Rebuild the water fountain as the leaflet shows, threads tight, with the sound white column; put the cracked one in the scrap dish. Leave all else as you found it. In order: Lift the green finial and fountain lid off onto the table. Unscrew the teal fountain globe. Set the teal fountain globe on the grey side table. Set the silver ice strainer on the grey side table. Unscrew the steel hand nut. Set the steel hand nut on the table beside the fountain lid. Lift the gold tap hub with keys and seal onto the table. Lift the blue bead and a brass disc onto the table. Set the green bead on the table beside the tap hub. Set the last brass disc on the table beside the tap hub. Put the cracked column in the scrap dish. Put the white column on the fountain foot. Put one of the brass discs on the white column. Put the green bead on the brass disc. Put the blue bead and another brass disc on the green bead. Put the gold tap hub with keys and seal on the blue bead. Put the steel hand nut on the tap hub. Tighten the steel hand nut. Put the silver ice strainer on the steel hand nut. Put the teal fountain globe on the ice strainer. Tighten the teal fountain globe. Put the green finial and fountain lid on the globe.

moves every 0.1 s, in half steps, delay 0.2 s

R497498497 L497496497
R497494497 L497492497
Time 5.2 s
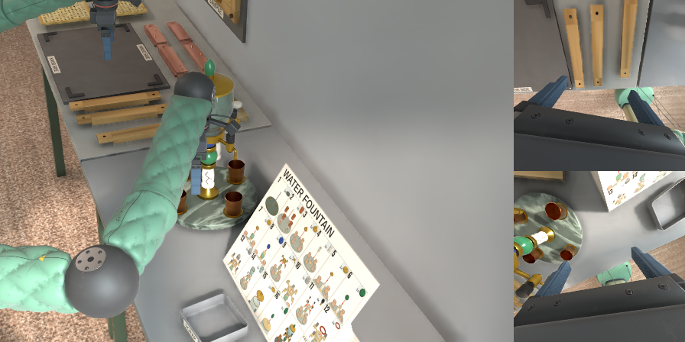C535 R479738584500600500510500401110e447702463 L408732727500600500510500401110e298732753

R499488499e504496510 L499486499e506482500
R499476499e504484510 L499476499e506472500
R497466497e504474510 L497466497e503462500
R497458497e504466510 L497458497e504454501
R497450497e503460511 L497450497e506446500
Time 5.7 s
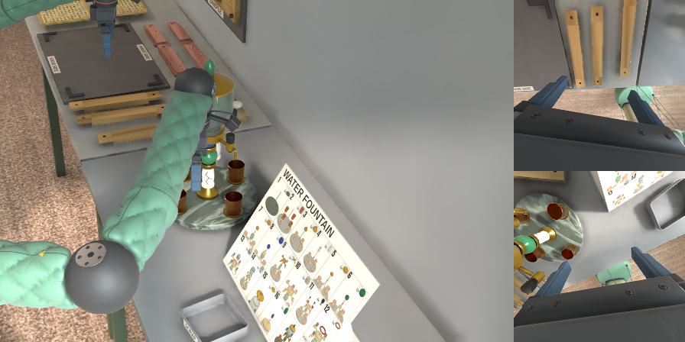C535 R479734584500600500510500401110e447699463 L408729727500600500510500401110e298730753

R497446497e504460513 L497444497e507446502
R497450497e504462513 L499448496e508448500
R499452499e504462513 L500448497e506448500
R499456499e504466513 L497458497e506452500
R499458499e504466513 L497458497e506452500
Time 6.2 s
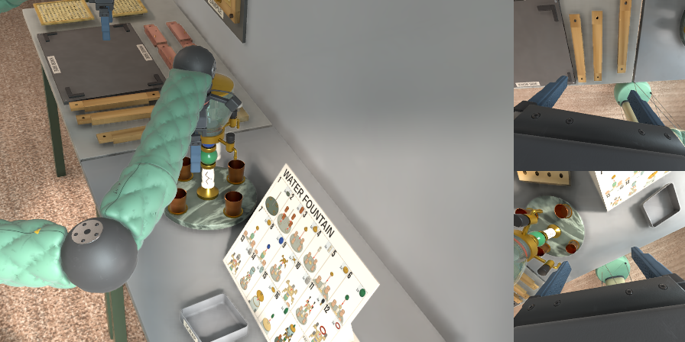C535 R478722584500600500510500401110e447688463 L408716727500600500510500401110e298718753

R497460497e504466510 L497458497e506454500
R499456496e504464510 L499456499e506452500
R499456496e504464510 L497456497e504452501
R497456497e504464513 L497454497e506450500
R497458497e504466513 L497456497e506452500
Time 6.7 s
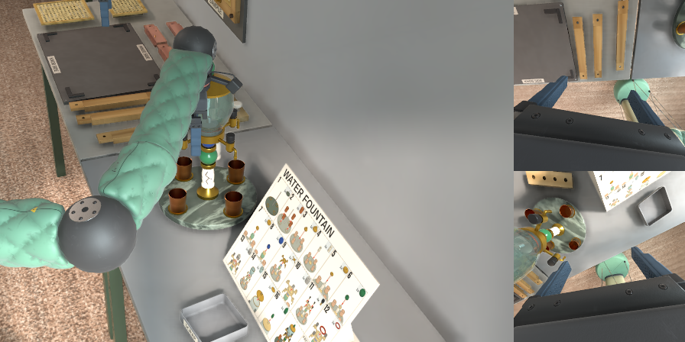C535 R479711584500600500510500401110e447677463 L408706727500600500510500401110e298708753

R499460499e504468513 L497460497e506454500
R499460499e504468513 L499460496e506454500
R497460497e504468513 L500458497e506454500
R497462497e505472511 L497462497e506458500
R497458497e505466511 L497458497e506454500
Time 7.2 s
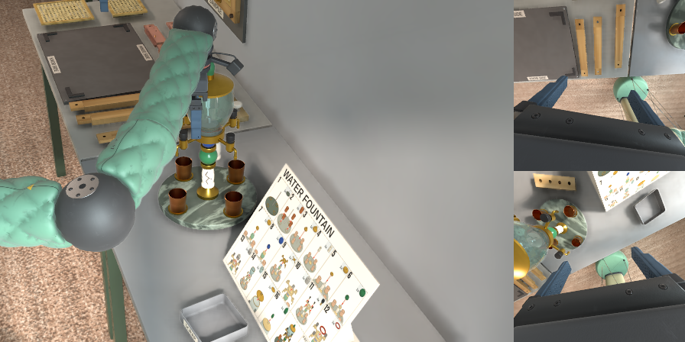C535 R479700584500600500510500401110e447666463 L408695727500600500510500401110e298697753

R497454497e504462513 L497452497e506448500
R497456497e504464513 L497454497e506448500
R497460497e504468513 L497460497e506452500
R497462497e504470513 L497460497e506456500
R499462499e504470513 L497462497e507458502
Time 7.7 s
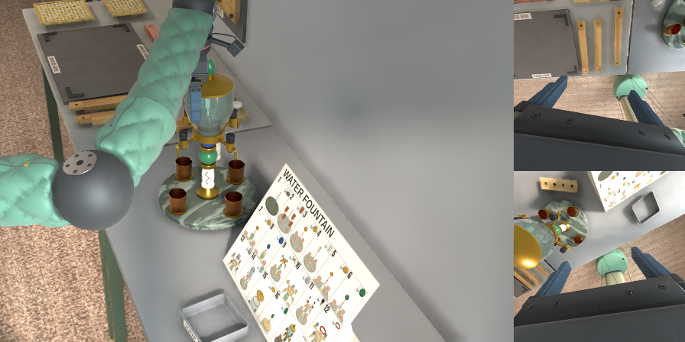C535 R479690584500600500510500401110e447656463 L408685727500600500510500401110e298686753

R497464497e504472513 L497462497e507458502
R497468497e505474511 L497466497e506460500
R497476497e505478511 L499476496e503464500
R497488497e505490511 L497486497
hold
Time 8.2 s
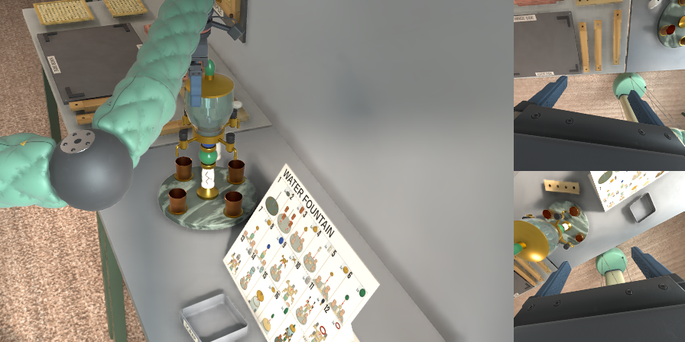C535 R479681584500600500510500401110e447647463 L408676727500600500510500401110e298677753

hold
hold
hold
hold
B501504500
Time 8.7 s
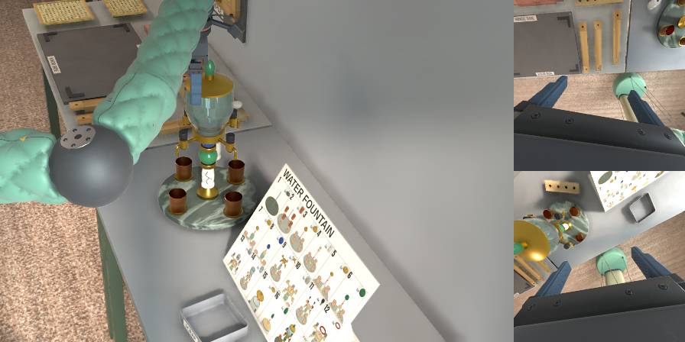C535 R479681584500600500510500401110e447645462 L408676727500600500510500401110e297675753

B504512500
B507522500
B510530500
B513536501
B514541501
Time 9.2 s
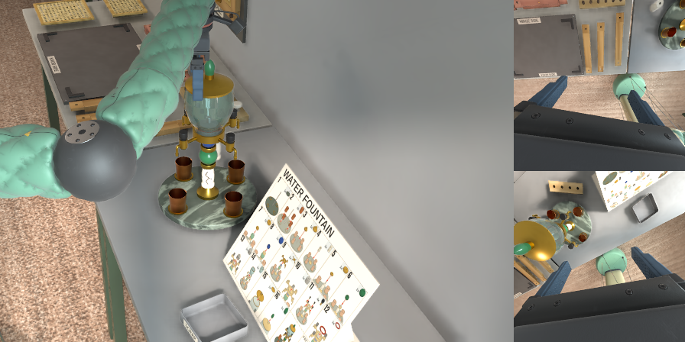C535 R480680590500600500510500401110e448645468 L409675733500600500510500401110e298676758

B515544501
B514542500
B512537501
B511532501
B508523500
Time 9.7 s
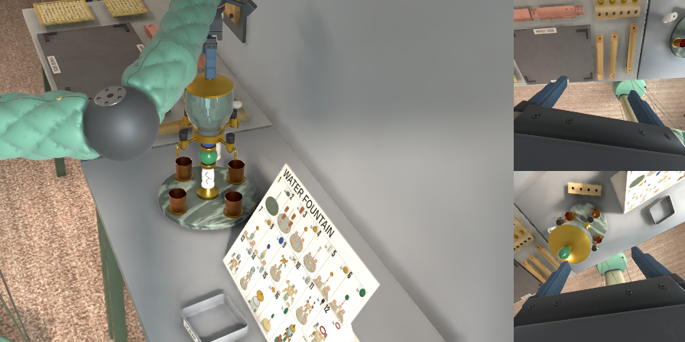C535 R485681612500600499511499401110e453645490 L414676756500600499511500401110e303675780

R499496493 B505514500
hold
hold
hold
hold
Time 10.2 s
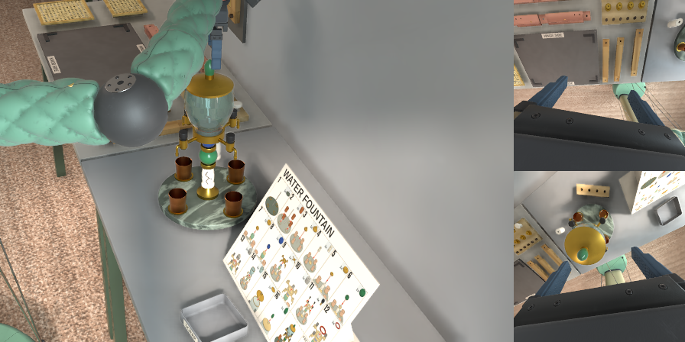C535 R487681622500600500511500401110e456645500 L416676766500600500511500401110e305675791

hold
hold
hold
hold
hold
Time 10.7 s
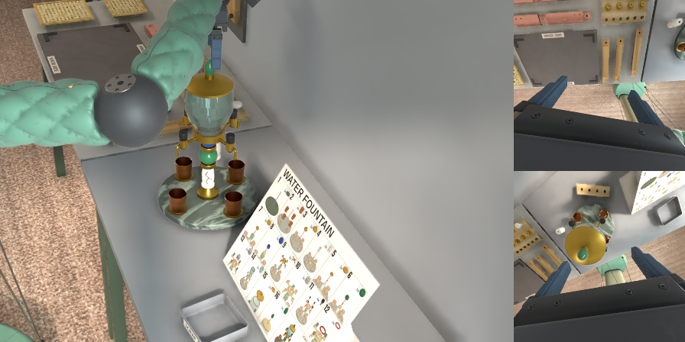C535 R487681623500600500511500401110e456645501 L416676766500600500511500401110e305675791

R496492499500512500460 L496496496
R496490504500526500460
R494490508500540500460
R494492511500552500460
R494494511501558499476
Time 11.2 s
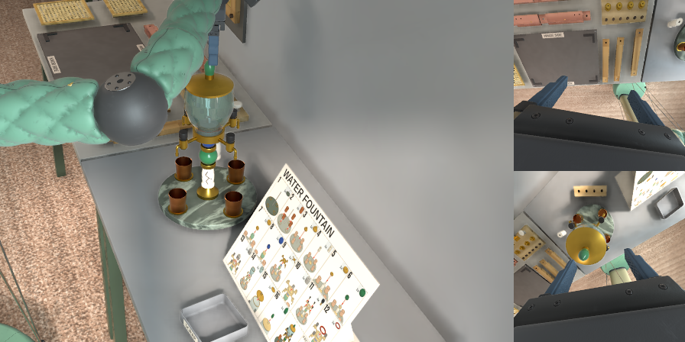C535 R487680623500600500498500400076e456644501 L416676766500600500511500401110e305676791

R493494510501560499500
R493494510500560500500e501486521
R493496510500558500500e501484524 L499494496
R493498510500558500500
R494498511501558499500
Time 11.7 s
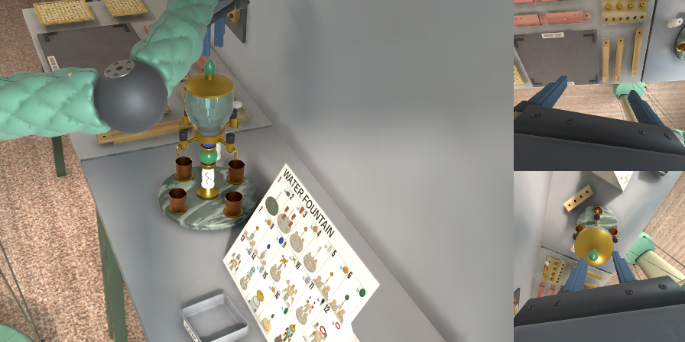C535 R486679627500600500447500415046e456640504 L416676766500600500511500401110e305676791

R494498511501558499500
R494500508500558500500
R494504508500558500500
R493508510500556500500e502492523
R493512507500544500500e503496520
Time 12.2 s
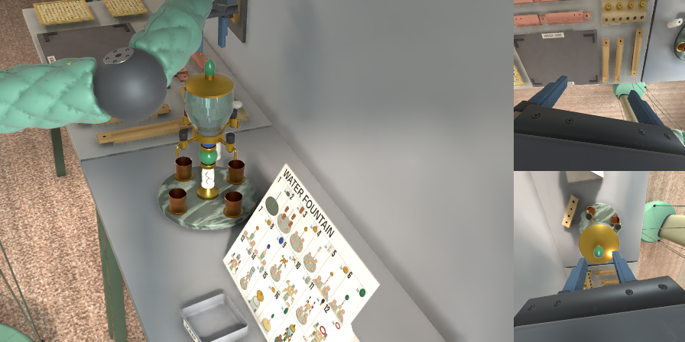C535 R485680630500600500411500455046e455636507 L416676766500600500511500401110e305675791

R496514504501530499500e505506517
R497508500501516499500e505508514
hold
R497498497
hold
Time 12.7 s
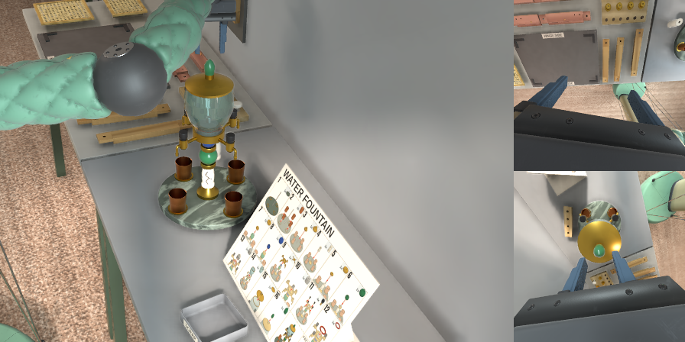C535 R484683632500600500401500484046e455635508 L416676766500600500511500401110e305675791

hold
hold
R496494496
hold
R496494496
hold
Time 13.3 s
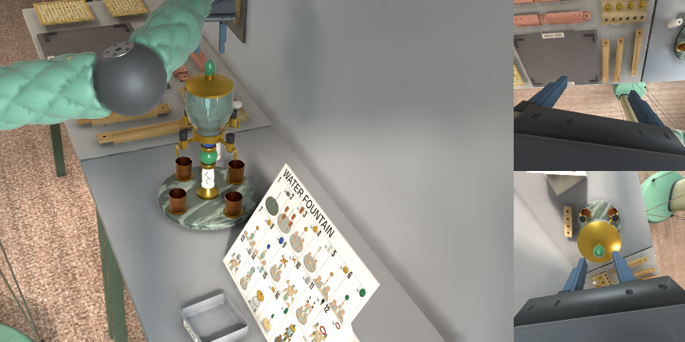C535 R484683632500600500401500484046e455635508 L416676766500600500511500401110e305675791

hold
hold
R499510501
R500526503500500503500
R500546500
R499556499500500500500
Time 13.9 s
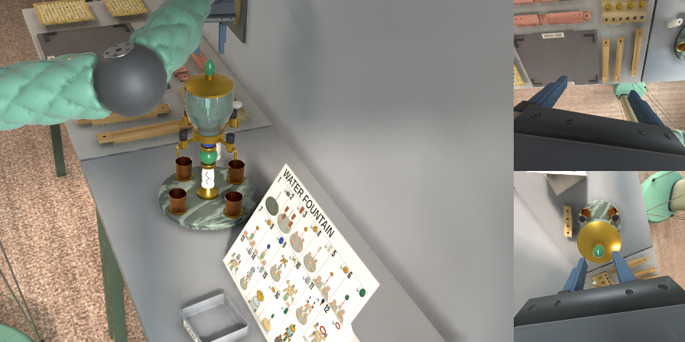C535 R484683632501600500401501483046e455635508 L416676766500600500511500401110e305675791

R497550497
R497530497501500499460
R497512497500500500460
R497502497500500500460
R499498499500500500464
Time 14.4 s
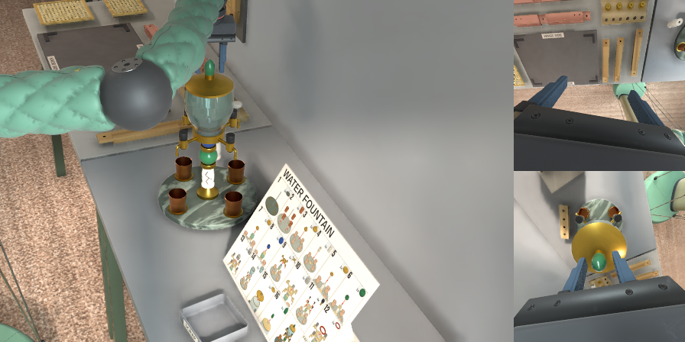C535 R484696633500600500401500483045e457641508 L416676766500600500511500401110e305675791

hold
hold
R497494497
R497482497
R494466500501504499500
R472450511501520499500e497472523
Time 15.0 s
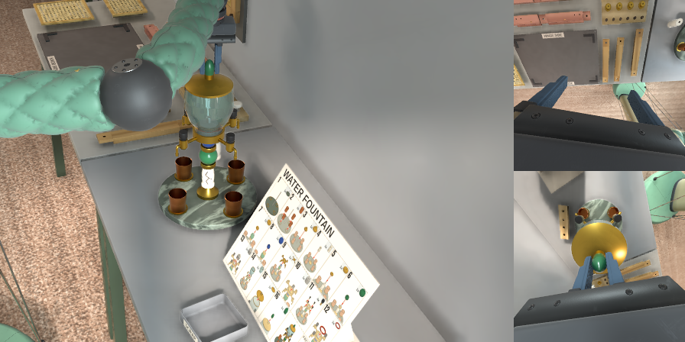C535 R484696633499600500401499483024e457642508 L416676766500600500511500401110e305675791

R446446525500540500500e494458534
R427458534500554500500
R417480538500560500500
R416498540500564500500
R420510538500564500500
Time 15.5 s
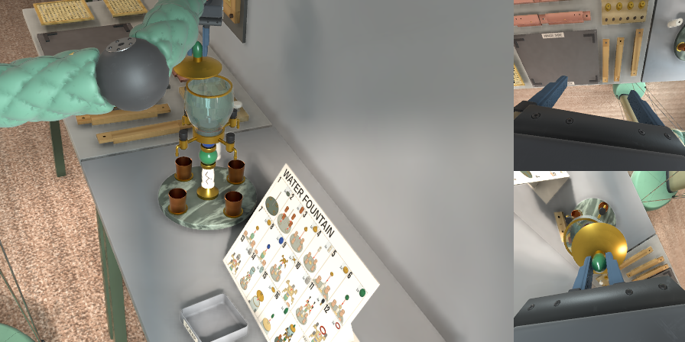C535 R475687638500600500400500509024e455633512 L416676766500600500511500401110e305676791

R423536536501562501500e502488551
R430562531501554501500
R443584525500542500500
R459596518500532500500
R464602515500528500500
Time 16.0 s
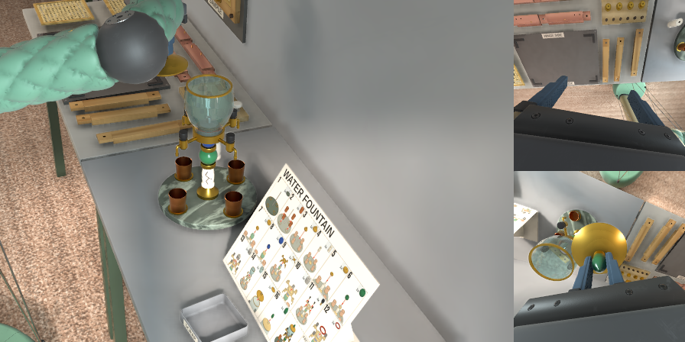C535 R454694649500600500421500561024e455627522 L416676766500600500511500401110e305675791

R464604512500526500500e516546546
R467600512500524500500e513544545
R463604514500524500500e515552547
R464602515500526500500e513554551
R464600515500526500500e512556553
